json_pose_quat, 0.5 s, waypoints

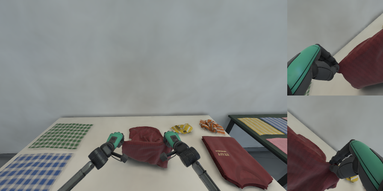R 511 -139 1018, 44 8 -90, 88 18 44, 0, tips 15 37 124, 22 49 125, 5 50 126, -13 47 122, -28 49 110. L 509 137 1012, 43 -8 -90, -88 18 -44, 0, tips 17 -49 120, 16 -61 126, 4 -47 121, -12 -49 122, -28 -52 109. Base. Head 0 26. Camera 92 0 1546, 90 0 -44, 0 -100 0
{"right": {"position": [0.511, -0.139, 1.018], "rotation": [0.147, 0.616, 0.754, 0.174], "gripper": 0.000, "thumb": [0.015, 0.037, 0.124], "index": [0.022, 0.049, 0.125], "middle": [0.005, 0.050, 0.126], "ring": [-0.013, 0.047, 0.122], "little": [-0.028, 0.049, 0.110]}, "left": {"position": [0.509, 0.137, 1.012], "rotation": [0.144, -0.618, 0.754, -0.172], "gripper": 0.000, "thumb": [0.017, -0.049, 0.120], "index": [0.016, -0.061, 0.126], "middle": [0.004, -0.047, 0.121], "ring": [-0.012, -0.049, 0.122], "little": [-0.028, -0.052, 0.109]}, "base": [0.000, 0.000, 0.000], "head": [-0.001, 0.450]}

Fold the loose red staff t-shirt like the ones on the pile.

{"right": {"position": [0.447, -0.139, 0.947], "rotation": [0.093, 0.626, 0.766, 0.112], "thumb": [0.019, 0.071, 0.107], "index": [0.018, 0.028, 0.114], "middle": [0.004, 0.041, 0.120], "little": [-0.028, 0.049, 0.109]}, "left": {"position": [0.442, 0.137, 0.941], "rotation": [0.090, -0.626, 0.767, -0.108], "thumb": [0.019, -0.070, 0.108], "index": [0.019, -0.037, 0.117], "middle": [0.005, -0.046, 0.120]}}
